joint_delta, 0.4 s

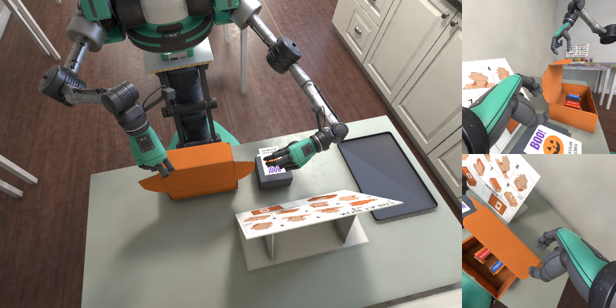R joints 78 29 -58 86 62 -92 38, 555 -82 290, -24 3 -97, 95 20 -23, 46, tips 15 16 124, 24 77 126, 6 77 125, -10 40 66, -21 39 59. L joints 59 34 -41 30 129 -91 -64, 555 248 171, -26 -72 -65, -59 65 -48, 46, tips 15 -16 124, 24 -77 125, 6 -77 125, -10 -40 66, -21 -39 59. Torso joints 316. Base. Camera 961 45 927, -51 8 -86, 21 98 -4

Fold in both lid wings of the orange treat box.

R365711596720544715327501t500500500i500500500m500499500r500500499l500500500 L498502500507500503503500t500500500i500500500r500500500l500499499 B500500500
